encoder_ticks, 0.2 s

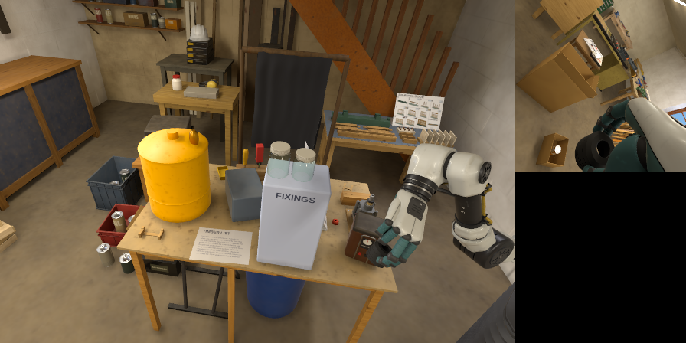R joints 110 24 45 20 -107 -50, 603 -447 550, 29 -23 -93, 84 53 13, 40, tips 15 18 124, 23 72 125, 7 74 125, -10 43 56, -22 42 51. Torso joints 298. Base. Camera 1100 -328 1038, -55 -61 -57, -77 64 5
3301,2315,2557,2280,832,1483,40,15,18,124,23,72,125,7,74,125,-10,43,56,-22,42,51,298,0,0,2048

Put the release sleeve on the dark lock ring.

3300,2319,2564,2284,827,1484,26,16,34,121,23,65,124,6,65,123,-10,44,56,-22,42,51,298,-6,-5,2048
